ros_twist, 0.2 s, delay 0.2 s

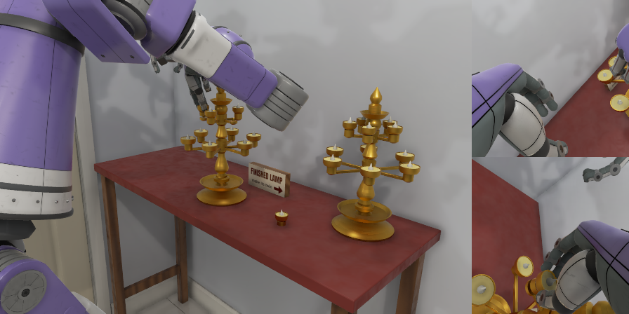R 452 -33 264, 24 -17 -96, 72 69 5, 24, tips 15 28 124, 24 66 125, 6 67 125, -10 44 55. L 506 130 353, 1 0 -100, -83 56 0, 43, tips 15 -18 124, 24 -76 126, 7 -75 125, -10 -40 66. Base. Camera -406 -649 431, 82 49 -29, 51 -86 1

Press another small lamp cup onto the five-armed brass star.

right_twist: {linear: {x: 0.000, y: -0.002, z: -0.006}, angular: {x: 0.00, y: 0.00, z: 0.00}}
right_gripper: {position: 0.009}
right_thumb: {thumb_x: 0.001, thumb_y: 0.018, thumb_z: -0.005}
right_index: {index_x: -0.001, index_y: -0.005, index_z: 0.000}
right_middle: {middle_x: 0.001, middle_y: -0.010, middle_z: 0.000}
right_ring: {ring_x: 0.000, ring_y: 0.000, ring_z: 0.005}
left_twist: {linear: {x: 0.000, y: 0.000, z: 0.000}, angular: {x: 0.00, y: 0.00, z: 0.00}}
left_gripper: {position: 0.043}
left_thumb: {thumb_x: 0.000, thumb_y: 0.000, thumb_z: 0.000}
left_index: {index_x: 0.000, index_y: 0.000, index_z: 0.000}
left_middle: {middle_x: 0.000, middle_y: 0.000, middle_z: 0.000}
left_ring: {ring_x: 0.000, ring_y: 0.000, ring_z: 0.000}
cmd_vel: {linear: {x: 0.000, y: 0.000}, angular: {z: 0.00}}
